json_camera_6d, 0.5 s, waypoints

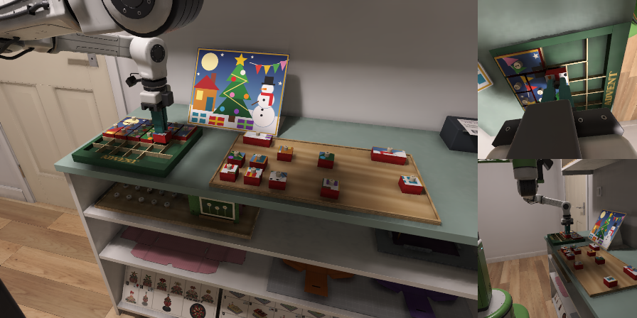R -237 -96 903, 0 85 53, -27 51 -82, 12. Base. Camera 467, 0 -85 -52
{"arm": {"position": [-0.237, -0.096, 0.903], "rotation": [0.963, 0.144, -0.227, -0.269, 0.505, -0.820], "gripper": 0.012}, "base": [0.000, 0.000, 0.000]}

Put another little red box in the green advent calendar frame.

{"arm": {"position": [-0.238, -0.080, 0.913], "rotation": [0.964, 0.144, -0.225, -0.267, 0.507, -0.820], "gripper": 0.000}, "base": [0.000, 0.000, 0.000]}
